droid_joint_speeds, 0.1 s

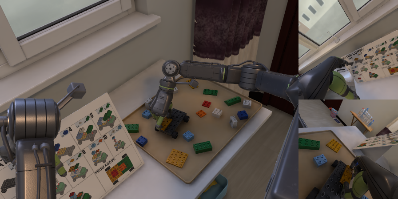R joints 53 39 -49 71 94 -82 -74, 514 -217 38, 0 1 -100, -5 100 1, 28, tips 17 19 107, 16 80 107, 6 45 63, -10 43 56, -22 42 51. L joints 95 48 -59 97 70 -97 42, 532 249 366, 0 0 -100, -100 0 0, 96, tips 15 12 123, 21 -106 124, 4 -106 125, -13 -107 122, -28 -104 102. Torso joints 373. Base. Camera 116 385 835, 45 -59 -67, -84 -53 -9

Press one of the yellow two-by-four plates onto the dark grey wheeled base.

[0.00, 0.02, 0.00, 0.04, 0.00, 0.00, 0.02, 0.86, 0.000, 0.000, 0.000, 0.000, 0.000, 0.000, 0.000, 0.000, 0.000, 0.000, 0.000, 0.000, 0.000, 0.000, 0.000, 0.00, 0.00, 0.00, 0.00, 0.00, 0.00, 0.00, 0.00, 0.000, 0.000, 0.000, 0.000, 0.000, 0.000, 0.000, 0.000, 0.000, 0.000, 0.000, 0.000, 0.000, 0.000, 0.000, 0.000, 0.000, 0.000, 0.00]
